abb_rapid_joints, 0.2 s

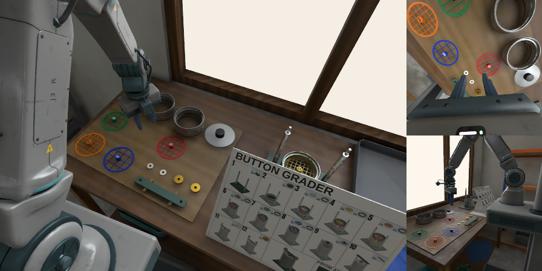R joints 0 31 13 121 -14 29 -35, 481 80 174, 1 0 -100, 85 -53 1, 37. Torso joints 588. Base. Camera 59 -264 753, 59 21 -78, 35 -94 2
MoveAbsJ [-0.1,31.3,12.8,120.7,-14.2,29.1,-34.6], vmax, fine, tool0;
g_MoveTo 37.1;
Set_torso [588.3];
Set_base [0.0,0.0,0.0];

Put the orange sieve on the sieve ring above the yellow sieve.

MoveAbsJ [-9.4,33.4,10.7,120.3,-12.9,27.3,-23.6], vmax, fine, tool0;
Set_base [0.1,0.0,0.0];
